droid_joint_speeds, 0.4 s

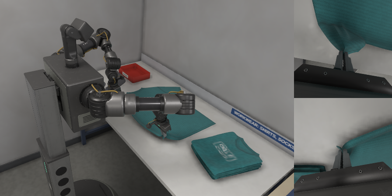R joints 93 35 -120 116 -59 -26 -13, 495 -246 61, 28 0 -96, 0 100 0, 4. L joints 101 26 -122 133 -66 -19 13, 410 203 114, 17 0 -99, 0 -100 0, 4. Torso joints 784. Base. Camera -307 -1071 1046, 52 67 -53, 81 -59 6

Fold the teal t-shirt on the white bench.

[0.10, -0.08, 0.06, -0.32, -0.10, 0.54, -0.16, 0.99, 0.24, 0.05, 0.09, -0.44, 0.04, 0.65, -0.44, 0.98, -0.003, 0.000, 0.000, 0.000]
